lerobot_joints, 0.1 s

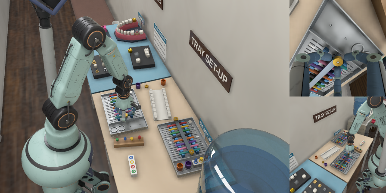R joints -29 17 138 -10 19 -158, 259 158 37, -1 1 -100, -96 -29 1, 34, tips 0 -24 133, 22 13 132, -22 12 132. Torso joints 272. Base. Camera 212 -934 1168, 10 73 -67, 99 -16 -2
{"j1.pos": -28.9, "j2.pos": 16.6, "j3.pos": 138.3, "j4.pos": -10.4, "j5.pos": 18.7, "j6.pos": -158.3, "grip.pos": 24, "thumb_x.pos": 0.0, "thumb_y.pos": -24.5, "thumb_z.pos": 132.5, "index_x.pos": 21.8, "index_y.pos": 12.8, "index_z.pos": 132.1, "middle_x.pos": -21.7, "middle_y.pos": 12.3, "middle_z.pos": 132.2, "t1.pos": 272.4, "forward.pos": 0.0, "left.pos": 0.0, "turn_left.pos": 0.0}

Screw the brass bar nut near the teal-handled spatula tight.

{"j1.pos": -29.0, "j2.pos": 16.5, "j3.pos": 138.5, "j4.pos": -11.1, "j5.pos": 18.5, "j6.pos": -168.8, "grip.pos": 24, "thumb_x.pos": 0.0, "thumb_y.pos": -24.4, "thumb_z.pos": 132.5, "index_x.pos": 21.7, "index_y.pos": 12.8, "index_z.pos": 132.1, "middle_x.pos": -22.2, "middle_y.pos": 12.3, "middle_z.pos": 132.0, "t1.pos": 272.4, "forward.pos": 0.0, "left.pos": -0.1, "turn_left.pos": 0.0}
